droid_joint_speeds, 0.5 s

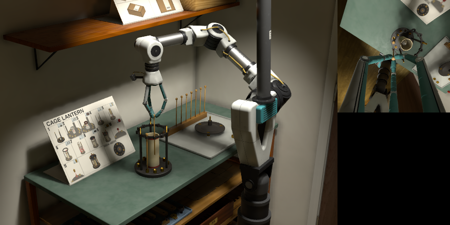R joints 128 7 -103 82 -56 88 -22, 446 129 303, -2 -1 -100, 6 -100 1, 6, tips 0 -10 198, 7 4 199, -9 5 199. Torso joints 299. Base. Camera -777 1592 1108, 57 -73 -38, -79 -61 0

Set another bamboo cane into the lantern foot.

[-0.13, 0.00, -0.07, 0.11, -0.13, -0.16, 0.07, 1.00, 0.000, 0.000, 0.000, 0.000, 0.000, 0.000, 0.000, 0.000, 0.000, 0.000, 0.000, 0.000, 0.000]
